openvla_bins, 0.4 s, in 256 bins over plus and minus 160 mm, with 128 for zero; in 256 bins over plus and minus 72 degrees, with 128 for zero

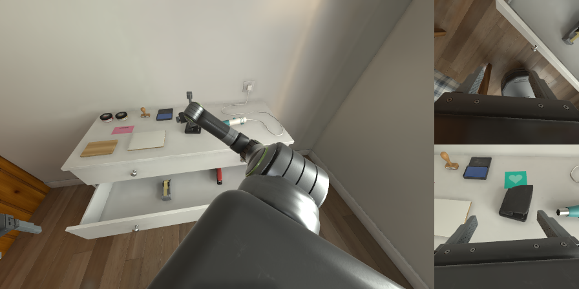R -147 -139 776, -26 -5 96, 94 -24 24, 110. L -598 292 431, 2 64 77, 71 -55 44, 83. Camera 963, 0 -70 -71

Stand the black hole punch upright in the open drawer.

123 151 172 128 145 145 255 157 84 146 149 150 152 33
